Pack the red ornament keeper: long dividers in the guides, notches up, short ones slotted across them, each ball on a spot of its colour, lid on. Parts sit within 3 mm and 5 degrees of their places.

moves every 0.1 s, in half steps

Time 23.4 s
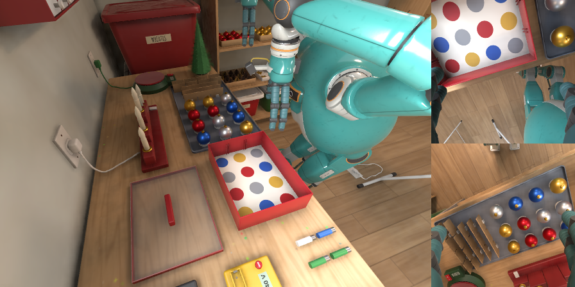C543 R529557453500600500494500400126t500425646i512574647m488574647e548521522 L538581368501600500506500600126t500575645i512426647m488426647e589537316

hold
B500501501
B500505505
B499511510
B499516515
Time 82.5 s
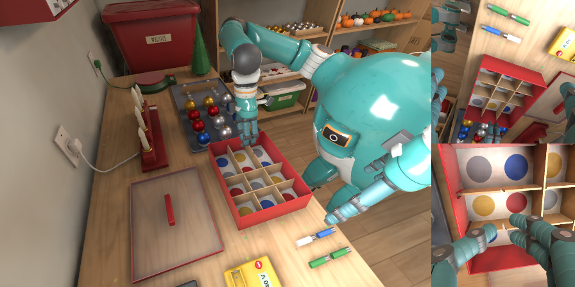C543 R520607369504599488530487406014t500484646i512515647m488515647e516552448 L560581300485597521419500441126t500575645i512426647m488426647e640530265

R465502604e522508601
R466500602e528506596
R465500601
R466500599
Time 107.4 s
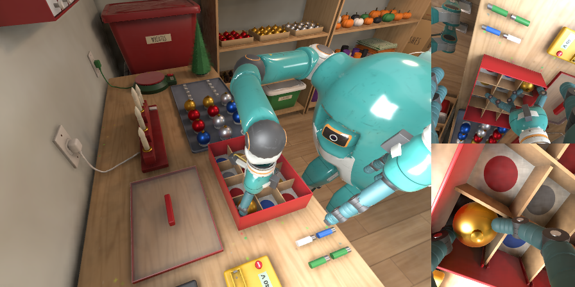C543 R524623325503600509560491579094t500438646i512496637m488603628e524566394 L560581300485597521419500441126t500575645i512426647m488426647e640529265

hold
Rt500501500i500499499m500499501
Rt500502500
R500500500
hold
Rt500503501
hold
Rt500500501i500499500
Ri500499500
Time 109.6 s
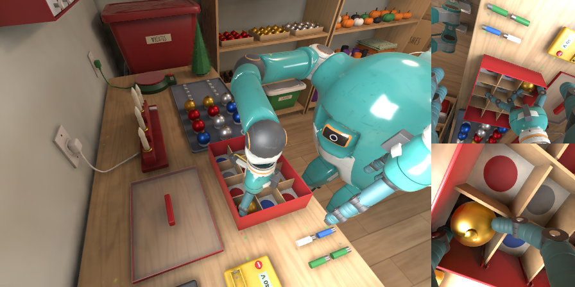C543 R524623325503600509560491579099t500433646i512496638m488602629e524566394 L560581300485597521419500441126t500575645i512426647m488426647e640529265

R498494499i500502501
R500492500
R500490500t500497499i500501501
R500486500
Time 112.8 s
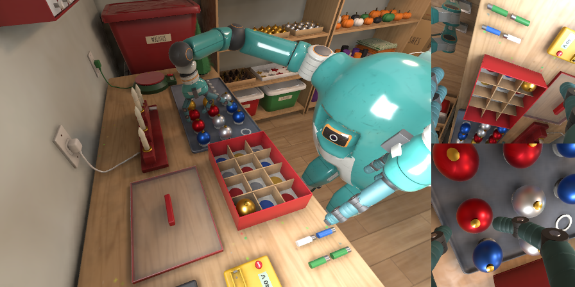C543 R487613410523597508596476516101t500431645i512497639m488602629e518562467 L560581300485597521419500441126t500575645i512426647m488426647e640529265

R497530498
R498534499
R500528500
R500522500
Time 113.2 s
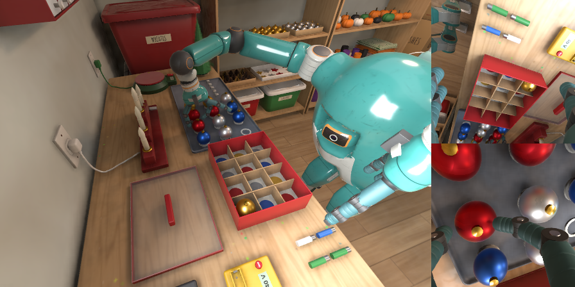C543 R487619410523597508596476516101t500432645i512497639m488603628e517565467 L560581300485597521419500441126t500575645i512426647m488426647e640529265

R503516500
R503510500
hold
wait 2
Rt500506500i500497497
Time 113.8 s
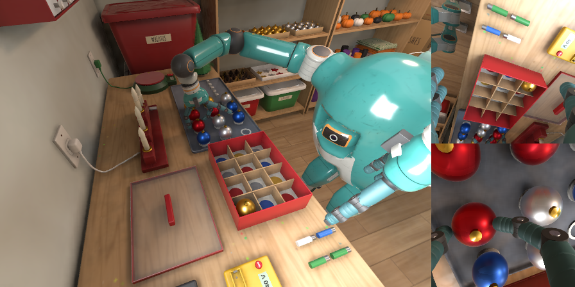C543 R487621410523597508596476516101t500432645i512497639m488603628e517566467 L560581300485597521419500441126t500575645i512426647m488426647e640529265

hold
Rt500506500i500497497
Rt500506500i500497497
Rt500508501i500495497
Rt500510501i500494496
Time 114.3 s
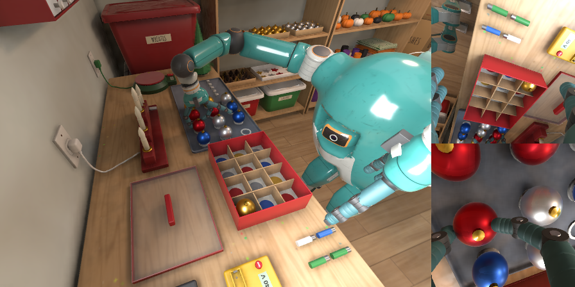C543 R487621410523597508596476516094t500438645i512496637m488603628e517566467 L560581300485597521419500441126t500575645i512426647m488426647e640529265

Ri500494496
Rt500508502i500494496
Rt500506502i500494496
Rt500504502
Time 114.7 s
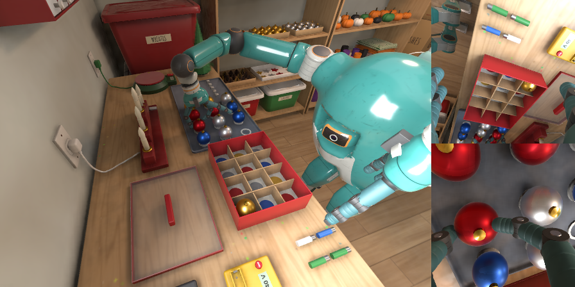C543 R487621410523597508596476516093t500439645i512497637m488603628e517566467 L560581300485597521419500441126t500575645i512426647m488426647e640529265

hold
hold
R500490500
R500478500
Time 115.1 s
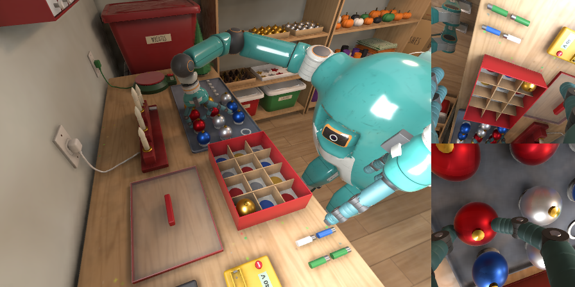C543 R487620410523597508596476516094t500439646i512496637m488603628e517566467 L560581300485597521419500441126t500575645i512426647m488426647e640529265

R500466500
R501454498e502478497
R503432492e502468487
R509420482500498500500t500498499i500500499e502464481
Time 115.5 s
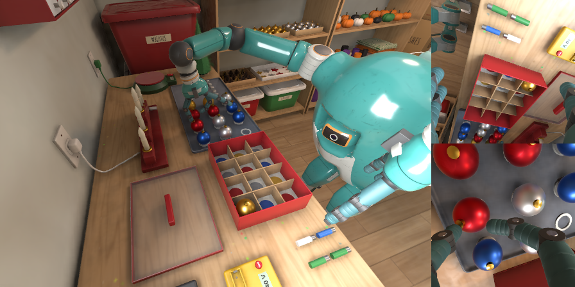C543 R488610410523597507596476516087t500443647i512491634m488603628e518561466 L560581300485597521419500441126t500575645i512426647m488426647e640529265

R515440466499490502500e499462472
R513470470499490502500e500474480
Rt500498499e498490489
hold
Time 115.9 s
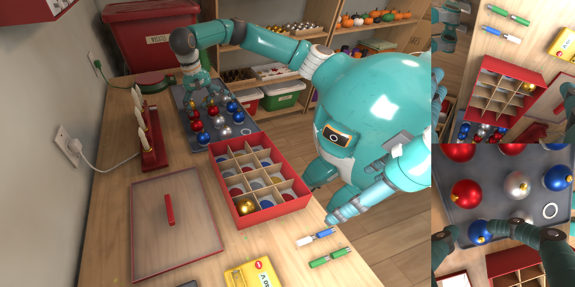C543 R490602405522597508595477521090t500441646i512492633m488603628e518556462 L560581300485597521419500441126t500575645i512426647m488426647e640530265

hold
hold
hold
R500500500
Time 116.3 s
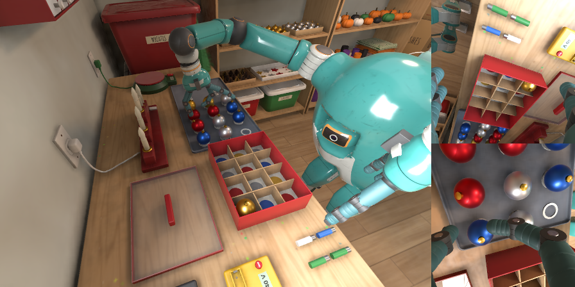C543 R490602405522597508595476521091t500439645i512492633m488603628e518556462 L560581300485597521419500441126t500575645i512426647m488426647e640530265

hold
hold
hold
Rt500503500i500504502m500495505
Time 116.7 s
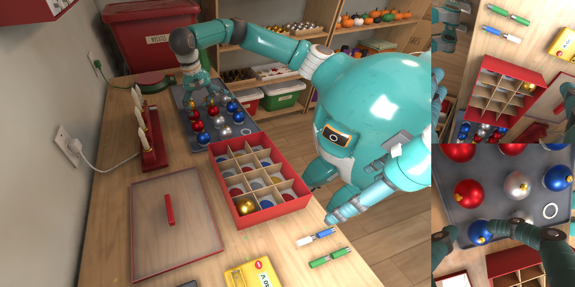C543 R490602405522597508595477521091t500440645i512492633m488603628e518556462 L560581300485597521419500441126t500575645i512426647m488426647e640530265

R494502505499506504500t500515500i500550513m500461518
R486506509497512510500t500517500m500459518
R479508514498518516500i500540508
R475508516496522519500t500502500m500483502
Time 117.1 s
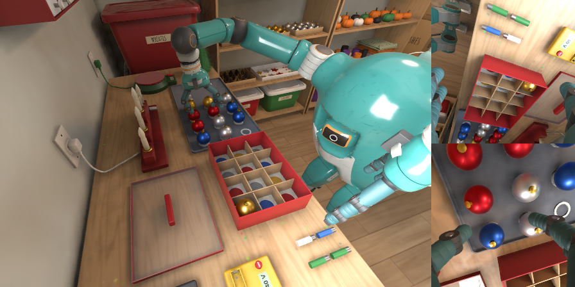C543 R486603407514599505598485511078t500456645i512539647m488564646e519556465 L560581300485597521419500441126t500575645i512426647m488426647e640530265

R472510517496522519500t500499500m500487500
R474510518496522519500t500499500m500487500
R479508514497518518500t500501500m500487500
R486506509498512513500m500488500
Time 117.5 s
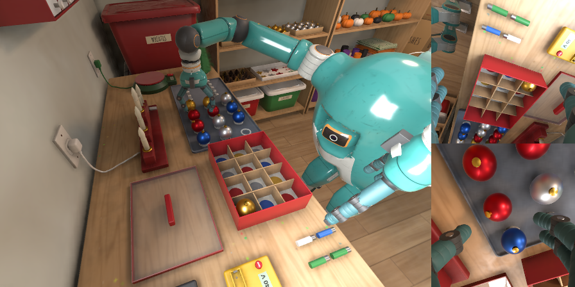C543 R481605410502600501600498497073t500455645i512542647m488548646e521556471 L560581300485597521419500441126t500575645i512426647m488426647e640530265

R492502504498506506500t500502500m500494500
Rt500502500m500496500
Rt500502500i500497500m500497500
R500500500t500499500i500499500m500499500
R500500500500502500500t500501500i500501500m500499500
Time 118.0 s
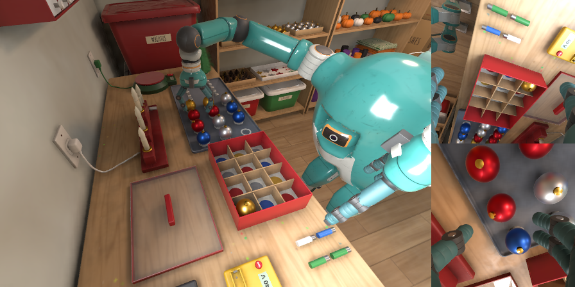C543 R480606410500600500600500496067t500456645i512541647m488542646e522556472 L560581300485597521419500441126t500575645i512426647m488426647e640530265

R500502500500508500500
R497504500500514500500t500501500i500501500
R497506500500522500500
R497510500500530500500
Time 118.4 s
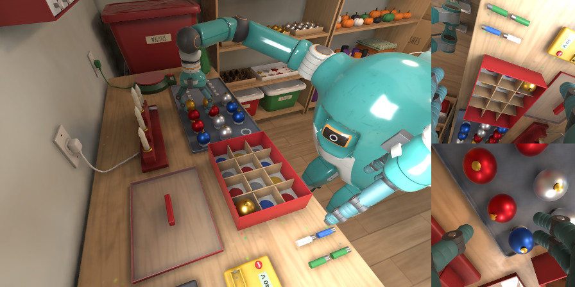C543 R480606410500600500599500488068t500457645i512542647m488542646e522557472 L560581300485597521419500441126t500575645i512426647m488426647e640530265

R497518500500530500500
R497528500500524500500e498502499
R497534500500514500500
R499534502
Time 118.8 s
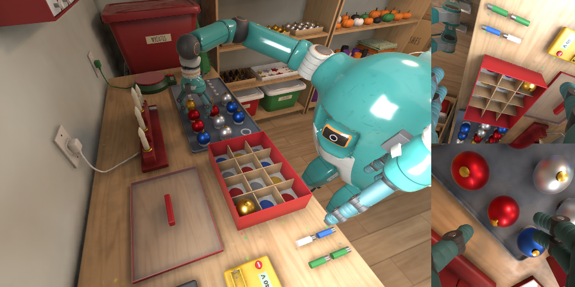C543 R479611410500600500595500468068t500457645i512542647m488542646e522557472 L560581300485597521419500441126t500575645i512426647m488426647e640530265

R500524500
R500508500
hold
hold
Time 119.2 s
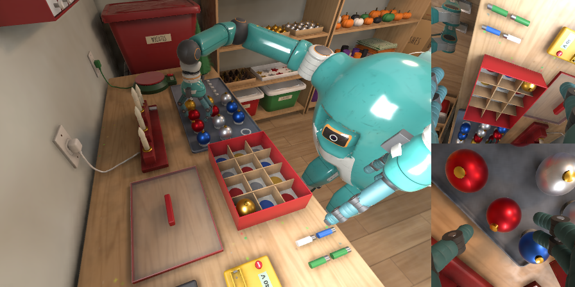C543 R479614410500600500595500468068t500457645i512542647m488542646e521559472 L560581300485597521419500441126t500575645i512426647m488426647e640530265

R500518500
R500538500
R500540500502498501500
R500532500
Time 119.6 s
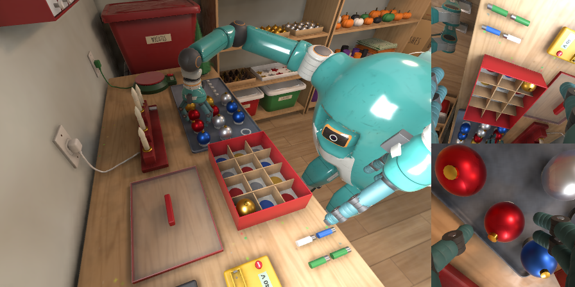C543 R479621410500600501595500469068t500457645i512542647m488542646e521561473 L560581300485597521419500441126t500575645i512426647m488426647e640530265

R500528500
R500526500
R500516500
hold
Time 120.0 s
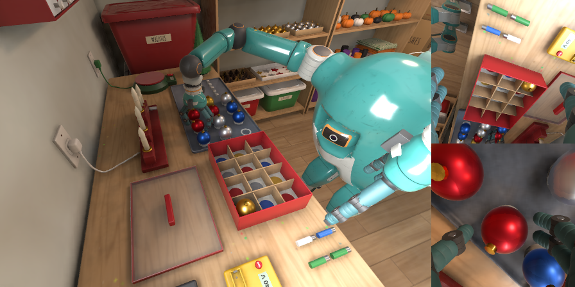C543 R479626410500600501595500469068t500457645i512542647m488542646e521563473 L560581300485597521419500441126t500575645i512426647m488426647e640530265

hold
Rt500504500i500496500m500496500
Rt500512500i500488500m500488500
Rt500512500i500488500m500488500
Rt500511500i500489500m500489500
Rt500503500i500497500m500497500
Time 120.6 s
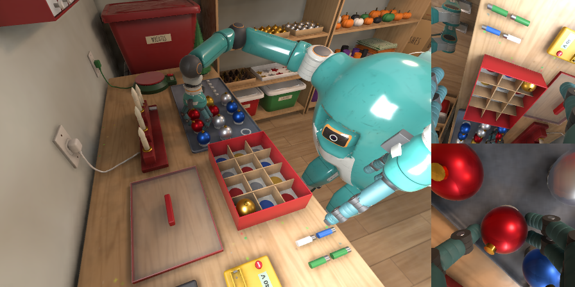C543 R479625410500600501595500469046t500468646i512531647m488532646e521563473 L560581300485597521419500441126t500575645i512426647m488426647e640530265

Rt500506498i500496499m500496499
Rt500507498i500495499m500495499
Rt500509498i500493499m500493499
hold
hold
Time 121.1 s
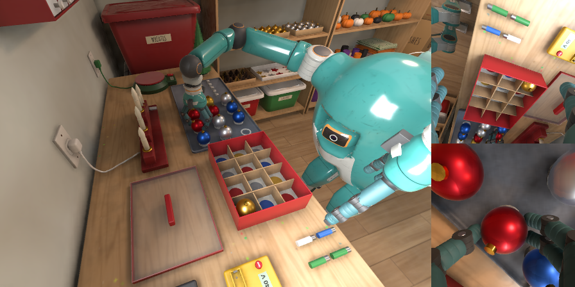C543 R479625410500600501595500469045t500469645i512531647m488531647e521563473 L560581300485597521419500441126t500575645i512426647m488426647e640530265

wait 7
R500494500
R500488500
R500482500
R500478500
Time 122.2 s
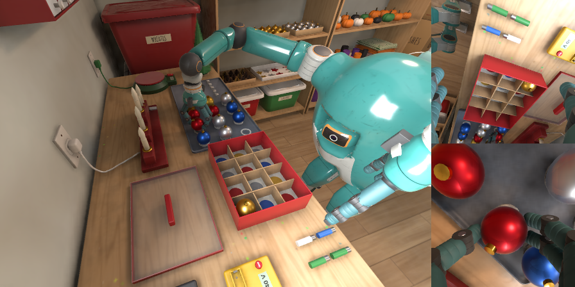C543 R479624410500600501595500469045t500469645i512531647m488531647e521562473 L560581300485597521419500441126t500575645i512426647m488426647e640530265

R500466500
R500456500e506478499
R500458500
R500468500
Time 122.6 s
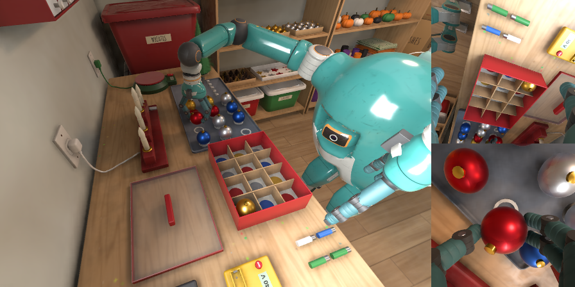C543 R479615410500600500595501469045t500469645i512531647m488531647e521559473 L560581300485597521419500441126t500575645i512426647m488426647e640529265

R500484500
R500494500
hold
hold
R500478500
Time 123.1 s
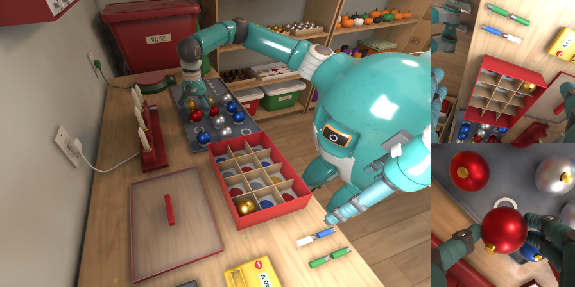C543 R479613410500600501595500469045t500469645i512531647m488531647e522558472 L560581300485597521419500441126t500575645i512426647m488426647e640529265

R500458500500502500500
R501450498501508498500
R501458498503516500500
R500474497506524502500
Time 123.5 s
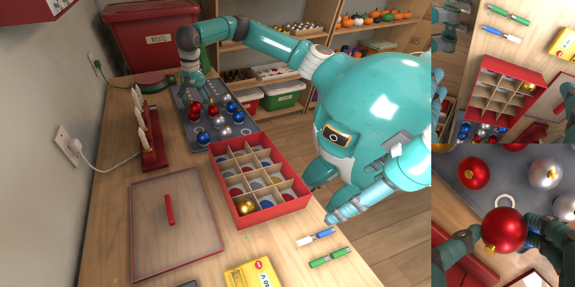C543 R479604410500600501593501463045t500469645i512531647m488531647e522555471 L560581300485597521419500441126t500575645i512426647m488426647e640529265

R501490498510532503500
R501498498510536503500e498488486
R501500498510538503500
R501500498509536502500
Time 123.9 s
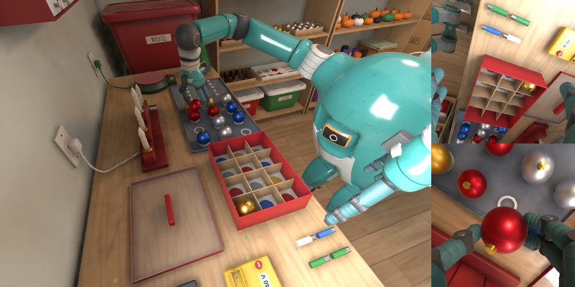C543 R480602410499600509581506441045t500469645i512531647m488531647e521553467 L560581300485597521419500441126t500575645i512426647m488426647e640529265

R500502500509532502500
R500502500506524502500
R500500497504518501500
R498498499504518501500
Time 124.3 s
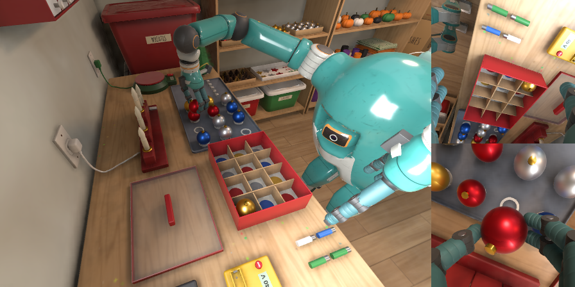C543 R480603410500599514568510427045t500469645i512531647m488531647e520553465 L560581300485597521419500441126t500575645i512426647m488426647e640529265

R500500500506522502500
R501500498509528502500
R501500498509534502500
R500500497509536502500e497490480
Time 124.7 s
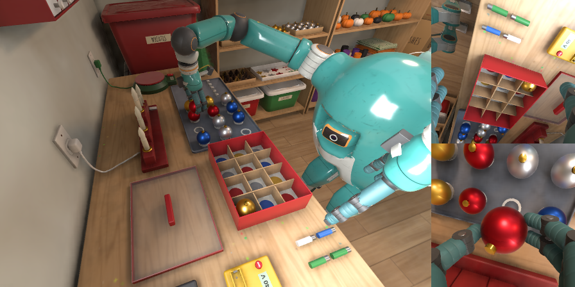C543 R480602410502598519552515416045t500469645i512531647m488531647e519552462 L560581300485597521419500441126t500575645i512426647m488426647e640529265

R500500500510538503500
R501500498510536503500
R501500498509536504500
R500502497511536508500e499490482
